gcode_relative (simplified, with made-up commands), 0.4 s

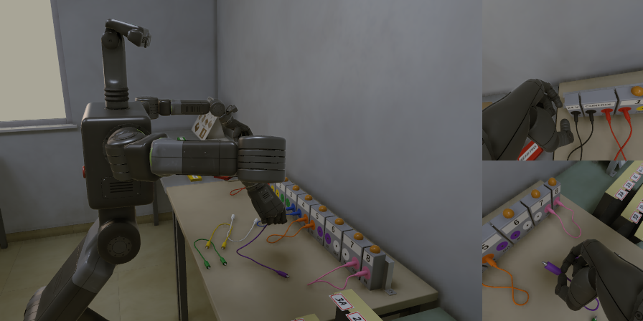R 421 -161 141, 28 44 -86, 32 -88 -35, 0, tips 18 39 106, 19 54 108, 6 45 62, -10 43 56, -22 42 51. L 553 482 192, 11 -30 -95, -94 -34 0, 12, tips 17 -28 107, 18 -66 107, 6 -44 74, -10 -40 66, -21 -39 60. Base. Camera -9 -1104 652, 31 90 -30, 95 -32 1

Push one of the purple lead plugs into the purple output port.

T1 G91 G1 X49.0 Y28.7 Z-51.9 A1.0 B0.4 C-14.1 S0.6
T1 M100 (index) 0.0 -0.5 -0.2
T2 G91 G1 X-0.6 Y-0.9 Z0.8 A0.0 B0.0 C0.0 S12.0
